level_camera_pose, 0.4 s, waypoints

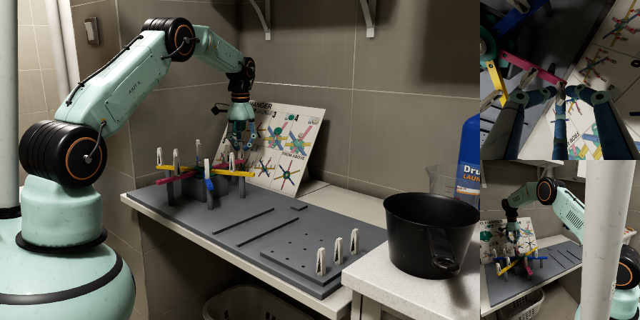R -5 334 1307, -2 100 1, 77 1 64, 16, tips 0 -15 145, 15 10 146, -13 9 146. Base. Camera 479, -1 28 96, 100 2 0
R499583577498600501577501564016t500500500i500500500m500500500 B500500500

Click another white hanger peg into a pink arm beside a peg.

R500576575498600501576501565052t500481501i515507500m483509500
